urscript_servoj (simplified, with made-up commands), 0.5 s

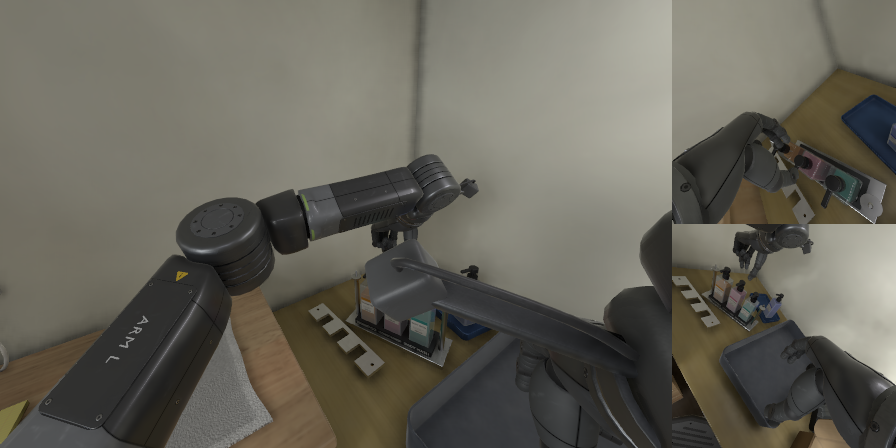R joints 143 24 -82 126 -79 99 -71, 335 -38 1058, 0 1 -100, 99 -13 0, 75, tips 15 2 125, 24 91 125, 6 91 126, -10 40 66, -21 39 60. L joints 120 15 -100 63 72 -95 89, 667 143 985, -1 0 -100, -71 -70 0, 40, tips 15 -19 124, 23 -74 125, 6 -74 125, -10 -40 66, -21 -39 60. Torso joints 177. Base. Head 25 14. Camera 171 40 1293, 82 41 -40, 42 -90 -7
right: servoj([2.4928, 0.4211, -1.4337, 2.2028, -1.3739, 1.7285, -1.2328])
right: rq_move(56)
right: set_thumb([0.015, 0.002, 0.125])
right: set_index([0.024, 0.091, 0.125])
right: set_middle([0.006, 0.091, 0.126])
right: set_ring([-0.010, 0.040, 0.066])
right: set_little([-0.021, 0.039, 0.060])
left: servoj([2.0872, 0.2619, -1.7434, 1.1063, 1.2562, -1.6592, 1.5536])
left: rq_move(150)
left: set_thumb([0.015, -0.019, 0.124])
left: set_index([0.023, -0.074, 0.125])
left: set_middle([0.006, -0.074, 0.125])
left: set_ring([-0.010, -0.040, 0.066])
left: set_little([-0.021, -0.039, 0.060])
set_torso([0.177])
set_base([0.000, 0.000, 0.0000])
set_head([0.4428, 0.2505])

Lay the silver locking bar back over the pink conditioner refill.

right: servoj([2.4929, 0.4222, -1.4329, 2.2033, -1.3734, 1.7286, -1.2329])
right: set_thumb([0.015, 0.001, 0.125])
right: set_middle([0.006, 0.092, 0.126])
right: set_ring([-0.010, 0.040, 0.065])
right: set_little([-0.021, 0.039, 0.059])
left: servoj([2.0678, 0.1648, -1.7175, 1.0179, 1.2439, -1.6343, 1.5084])
left: set_ring([-0.010, -0.040, 0.065])
set_base([0.000, 0.001, 0.0573])
set_head([0.4403, 0.2515])
